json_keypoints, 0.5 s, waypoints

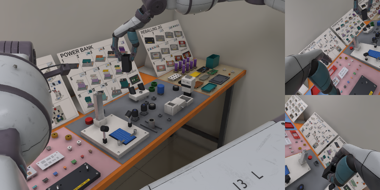R 841 -44 268, -1 0 -100, 91 42 -1, 27, tips 21 34 153, 29 81 154, 6 82 154. L 725 419 224, 0 0 -100, -94 34 0, 119, tips 22 14 152, 30 -130 154, 6 -130 154. Base. Camera 129 645 608, 59 -66 -47, -75 -66 -2
{"right": {"points": [841.4, -44.1, 387.9, 819.3, -53.6, 268.1, 862.0, -34.0, 267.8], "thumb": [21.2, 34.0, 152.8], "index": [29.3, 80.7, 154.4], "middle": [6.2, 82.2, 153.8]}, "left": {"points": [726.0, 418.6, 343.6, 660.0, 442.3, 223.9, 790.9, 395.5, 223.2], "thumb": [21.6, 13.5, 151.9], "index": [29.9, -129.7, 153.6], "middle": [5.8, -130.2, 154.5]}, "base": [0.0, 0.0, 0.000]}

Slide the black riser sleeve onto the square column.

{"right": {"points": [833.1, 97.1, 386.7, 816.7, 95.1, 266.6, 849.9, 98.3, 266.7], "thumb": [23.5, 58.2, 145.1], "index": [29.4, 63.7, 148.8], "middle": [6.5, 73.8, 151.0]}, "left": {"points": [725.5, 419.2, 344.2, 659.8, 442.1, 224.2, 791.1, 396.4, 224.1]}, "base": [-0.1, 0.0, 0.000]}
